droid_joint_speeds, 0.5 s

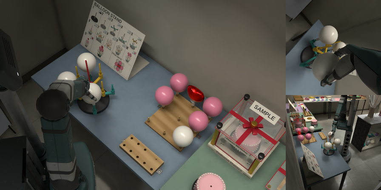R joints -77 12 130 -4 -38, 179 473 255, 41 11 -91, -28 96 -1, 88, tips 14 -7 124, 22 97 126, 4 95 125. Torso joints 637. Base. Camera 243 -533 1597, 11 57 -82, 98 -18 1

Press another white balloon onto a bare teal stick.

[0.00, 0.04, 0.00, -0.04, 0.00, 0.23, 0.000, 0.000, 0.000, 0.000, 0.000, 0.000, 0.000, 0.000, 0.000, 0.000, 0.000, 0.000, 0.000]
